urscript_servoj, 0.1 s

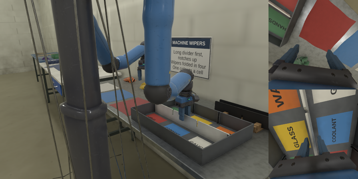R joints -3 -11 105 0 -94 -64, 370 -199 61, 1 0 -100, -92 38 -1, 30. L joints -7 22 87 0 -110 7, 561 159 186, 0 0 -100, 0 100 0, 94. Torso joints 816. Base. Camera -548 -556 512, 77 57 -29, 58 -81 -5
servoj([-0.0603, -0.1843, 1.8329, -0.0036, -1.6433, -1.1191]) # right
rq_move(174) # right
servoj([-0.1169, 0.3905, 1.5217, 0.0000, -1.9125, 0.1168]) # left
rq_move(0) # left
set_torso([0.816])
set_base([0.000, 0.000, 0.0000])

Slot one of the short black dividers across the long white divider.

servoj([-0.0559, -0.1824, 1.9053, -0.0036, -1.7176, -1.1237]) # right
